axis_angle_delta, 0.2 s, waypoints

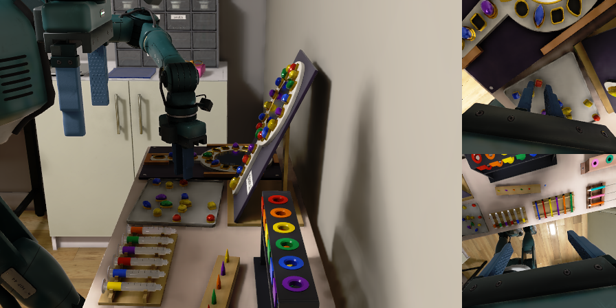R 301 -294 1122, 0 0 -100, 0 -100 0, 110. L 365 202 839, 0 0 -100, 66 -75 0, 22. Base. Camera 458 -885 1290, 1 94 -35, 100 -1 1

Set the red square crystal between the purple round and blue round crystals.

right position: 0.0 0.0 0.0
left position: 0.0 0.1 -0.5; rotation: -0.86 0.45 -0.22 0.1
base: 0.0 0.0 0.0
